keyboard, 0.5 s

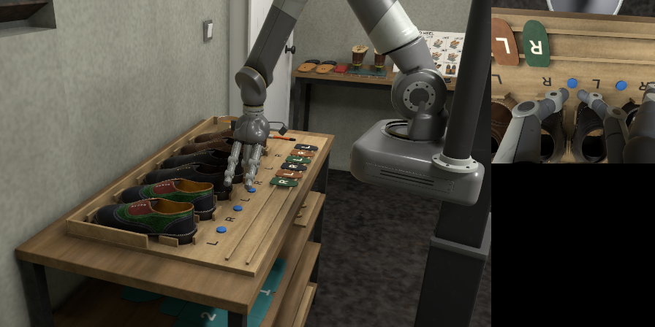R 28 557 1278, 0 100 0, -32 0 -95, 14, tips 0 -20 176, 30 124 157, 0 18 178, -30 125 157. Base. Camera 641, 1 39 92, 100 -2 0

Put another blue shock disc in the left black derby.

> d1 f37 s1 x1
